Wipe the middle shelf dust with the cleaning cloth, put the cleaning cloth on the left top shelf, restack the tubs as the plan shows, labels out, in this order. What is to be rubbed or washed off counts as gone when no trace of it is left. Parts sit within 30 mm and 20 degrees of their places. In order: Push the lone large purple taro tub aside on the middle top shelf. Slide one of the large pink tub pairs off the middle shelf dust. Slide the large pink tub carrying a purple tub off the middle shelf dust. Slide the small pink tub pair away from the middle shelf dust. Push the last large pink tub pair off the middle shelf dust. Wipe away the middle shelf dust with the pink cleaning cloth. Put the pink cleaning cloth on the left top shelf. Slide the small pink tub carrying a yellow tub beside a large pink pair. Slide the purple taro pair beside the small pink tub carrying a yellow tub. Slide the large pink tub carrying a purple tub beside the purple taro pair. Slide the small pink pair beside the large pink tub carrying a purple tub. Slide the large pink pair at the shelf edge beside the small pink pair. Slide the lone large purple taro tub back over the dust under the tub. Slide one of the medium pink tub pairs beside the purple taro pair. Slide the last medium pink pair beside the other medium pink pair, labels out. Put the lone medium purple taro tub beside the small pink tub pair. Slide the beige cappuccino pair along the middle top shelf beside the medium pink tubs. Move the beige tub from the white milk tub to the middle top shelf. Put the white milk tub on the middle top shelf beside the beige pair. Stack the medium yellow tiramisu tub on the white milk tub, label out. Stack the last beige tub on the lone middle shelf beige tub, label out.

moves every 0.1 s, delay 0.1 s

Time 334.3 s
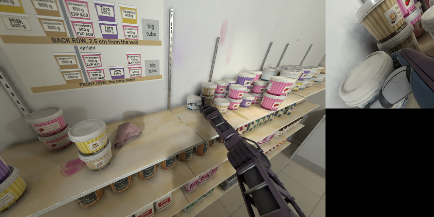C528 R556581425438520576578500563080t512487602i517587605m503583606r489583602l477576591e570578310 E489528

Rt501498498i501508495l500511494
Rt501502501i501505497
Ri500502499
Ri500501499r501501500l500503498
Ri500501499
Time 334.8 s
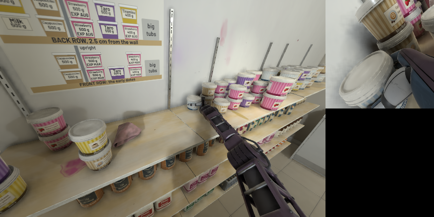C528 R556581425438520576578500563080t513484600i517593602m503595603r489594600l477590584e570578310 E489528

R499499497
R499498497
Ri500503498
Ri501504497
Ri501503498
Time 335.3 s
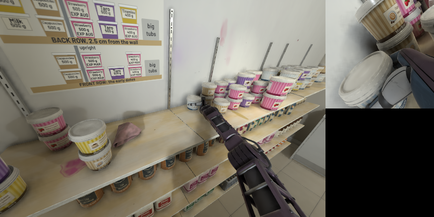C528 R556581425438521576578500563080t513485601i517591603m503595603r490595600l477593582e571578310 E489528

R499499498
R499499497
R502498491i500503498
R504497484i500503498
R506496479500501499500i500503498
R506494477i500503498
R506493476499502499500i500503498
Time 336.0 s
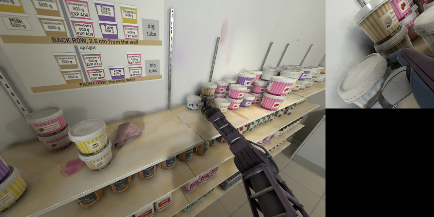C528 R558580420439521576578500562080t513485601i518591603m503595603r490595600l477593582e577581306 E489528

R505492474499502499500i500503498
R501490467499502499500i500503498e527503479
R495488461499500499500i500503498e529500477
R480487459499497499500i500503498e524499480
R464488460500493500500t500497499i500509495m500504498r500504497l500503497e516500486
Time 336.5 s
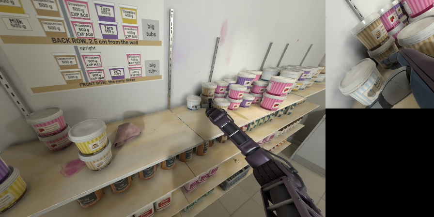C528 R560577407442523578580500560080t513485601i517591603m503595603r490595600l477593582e589585297 E489528

R451489464500491500500t500496498i500510495
R446490468500489500500m500503498
R445489471500488500500l499503498
R444489471500488501500t500499499
R444489470501488501500e492501507
